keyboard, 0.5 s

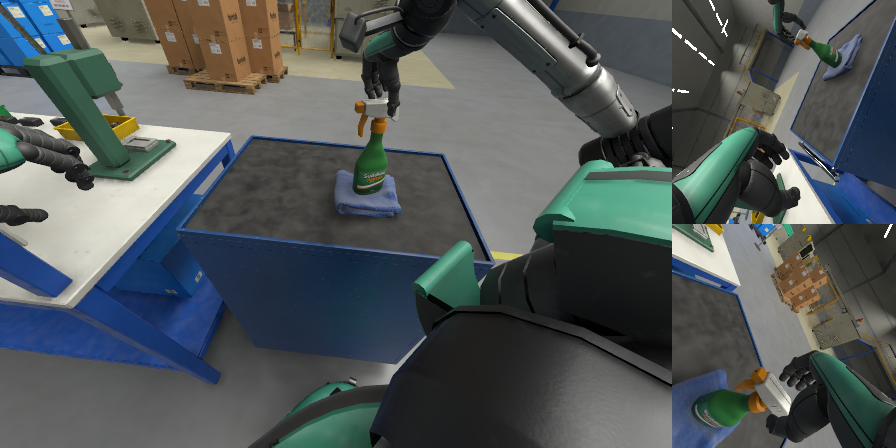R 99 148 483, 25 93 28, -43 -15 89, 50, tips 15 14 125, 21 79 126, 4 79 125, -13 79 121, -27 81 110. L -333 193 216, -23 86 46, -50 31 -81, 41, tips 15 -19 124, 21 -74 125, 4 -75 125, -13 -75 122, -28 -77 109. Camera 385, 4 72 69, 100 -5 0

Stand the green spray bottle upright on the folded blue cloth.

R> d3 r61 s24
